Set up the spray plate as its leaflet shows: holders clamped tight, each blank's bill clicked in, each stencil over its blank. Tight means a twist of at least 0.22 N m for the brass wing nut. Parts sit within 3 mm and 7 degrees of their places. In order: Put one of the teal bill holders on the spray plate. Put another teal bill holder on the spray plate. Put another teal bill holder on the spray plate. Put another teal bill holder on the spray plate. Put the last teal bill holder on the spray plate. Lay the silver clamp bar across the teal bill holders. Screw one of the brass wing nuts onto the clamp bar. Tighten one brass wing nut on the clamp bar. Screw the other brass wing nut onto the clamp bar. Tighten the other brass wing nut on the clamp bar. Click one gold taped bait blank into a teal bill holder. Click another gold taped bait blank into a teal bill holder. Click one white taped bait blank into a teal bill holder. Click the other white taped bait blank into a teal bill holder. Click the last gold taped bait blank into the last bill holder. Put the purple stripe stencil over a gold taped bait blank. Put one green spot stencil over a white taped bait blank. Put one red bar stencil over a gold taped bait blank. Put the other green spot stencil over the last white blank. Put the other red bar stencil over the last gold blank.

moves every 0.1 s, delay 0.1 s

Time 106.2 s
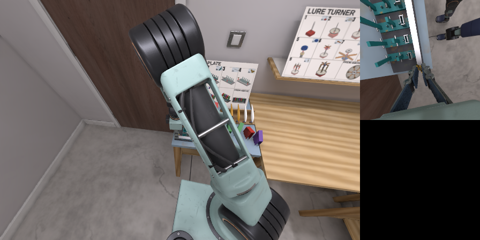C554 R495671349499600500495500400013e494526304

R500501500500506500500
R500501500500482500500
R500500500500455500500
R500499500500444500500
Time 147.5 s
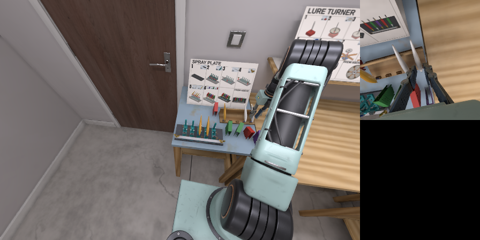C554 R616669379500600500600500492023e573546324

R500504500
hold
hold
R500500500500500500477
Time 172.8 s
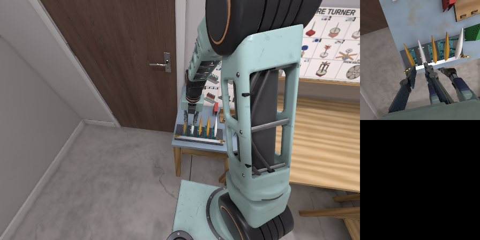C554 R519648355500600501599500485027e523511298

R550502494
R551502494500499500500
R550502494
R550502494499499500500
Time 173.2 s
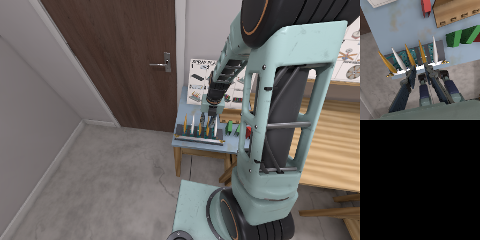C554 R541649352499600501599501487027e534510298

R550501494
R550501495500499499500
R549502494500498499500
R549502494e519504504
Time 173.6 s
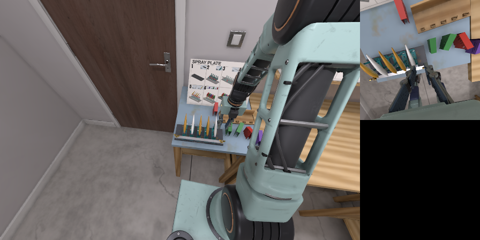C554 R563650349499600500599501489027e545510299

R550502494
R551501494500499499500
R550502494
R549502494500499500500
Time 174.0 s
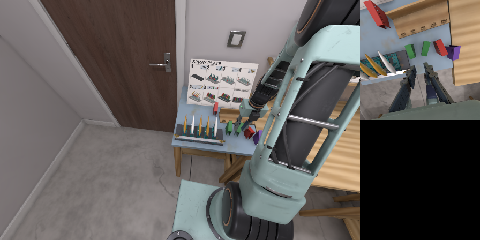C554 R582650347499600500600501490027e552512300

R550502495
R548502495
R544504494500499499500
R533509496
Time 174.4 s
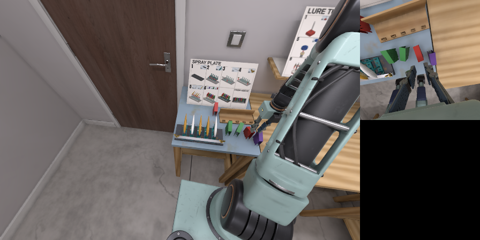C554 R604651344499600500600501491027e564516301

R520513498
R509511499
R502506500
R500502500
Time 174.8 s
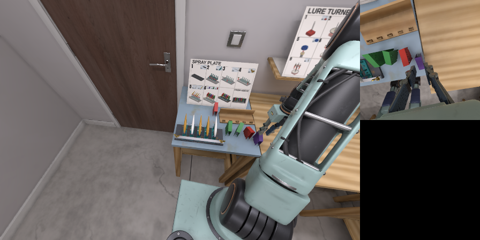C554 R614656342499600500600501492027e570521303

hold
hold
R500506500
R500512500501500499500
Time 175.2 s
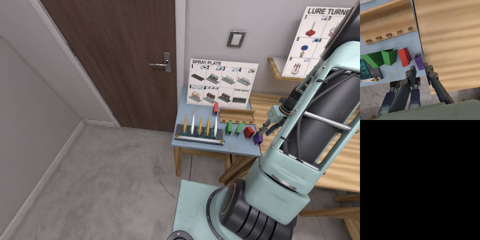C554 R614657343500600500600500492027e571521304

R500518500
R500519500
R500515500
R500508500
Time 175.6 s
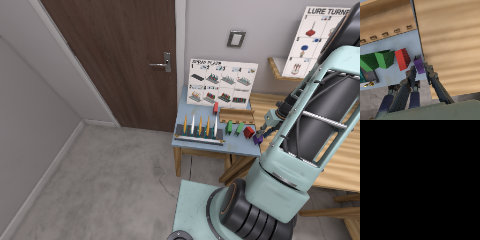C554 R614664342500600500600500492027e573525307

R500503499
R500501500
hold
R500500500500500500473
hold
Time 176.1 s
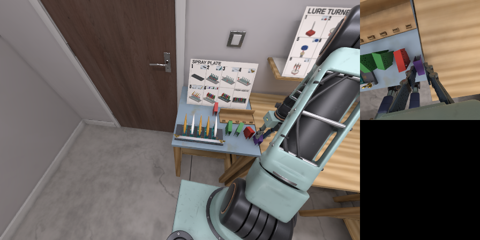C554 R614665342500600501600500492027e574525307

hold
hold
hold
hold
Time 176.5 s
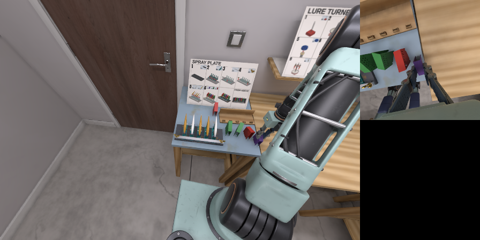C554 R614665342500600501600500492021e574525307

hold
hold
R500491500
R500481500
R500468500
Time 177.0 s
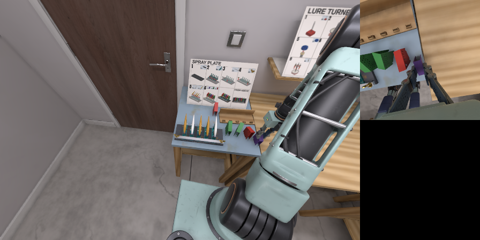C554 R614663342501600501600499492020e572523305

R499459500
R496458500
R490463502
R475476506
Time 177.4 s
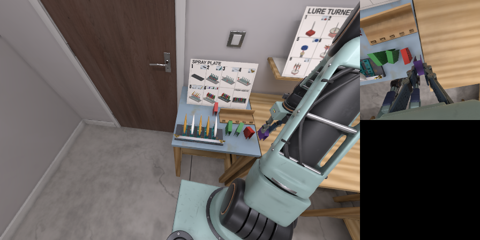C554 R613646343501600501600499492020e565514298

R460487509499501500500
R451492510
R448494511499501500500
R448495510500501501500
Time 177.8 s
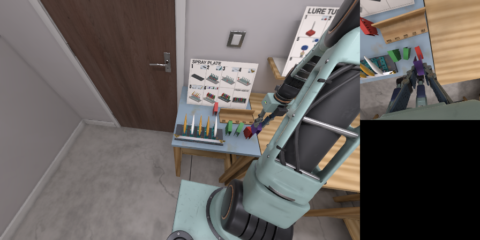C554 R595640346501600500600499491020e554509295

R448495511500502501500
R449495511e476495498
R448495511500501501500
R448495511500501501500
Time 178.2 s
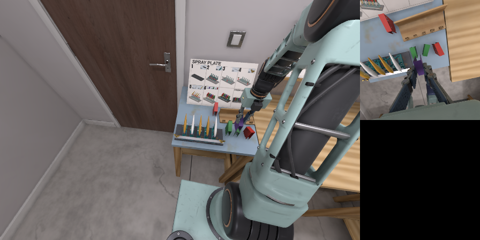C554 R572638352501600500599499489020e543507293

R449495510500502500500
R448495511
R448495511500501501500
R449495511
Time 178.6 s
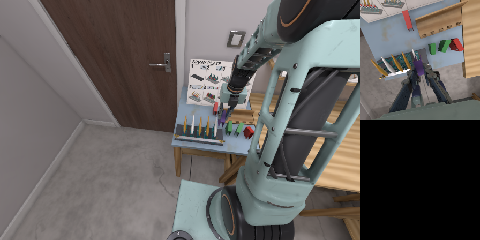C554 R549635357501600500599499486020e535506293

R453498510500501501500
R464505507
R477512504
R490511502
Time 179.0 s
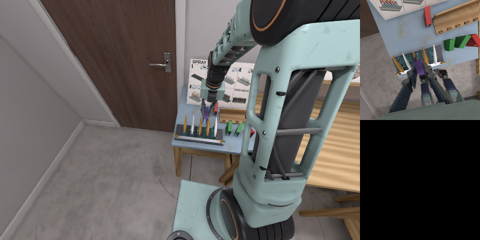C554 R531636360501600500599499485020e530508295

R498506501
R500503500
hold
R500500500
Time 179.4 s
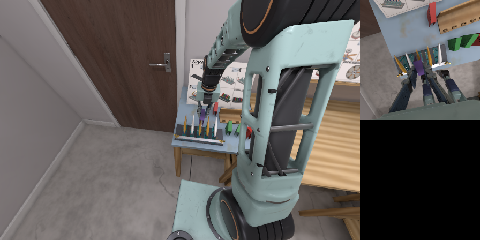C554 R530639361500600500599500485020e529509296

hold
hold
R500504500499501499500
R500510500
R500516501
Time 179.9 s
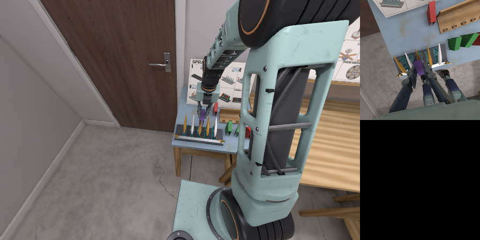C554 R530641361501600499599499485020e529510298

R501521500
R501525500
R500527500
R500522500
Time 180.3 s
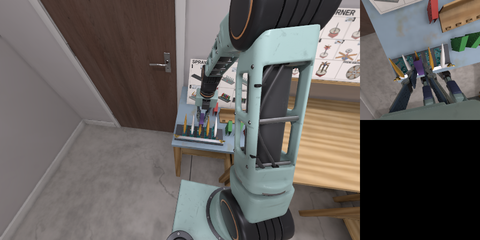C554 R530651361501600499599499484020e528514305

R500516500
R500511499
R500508500
R500504500
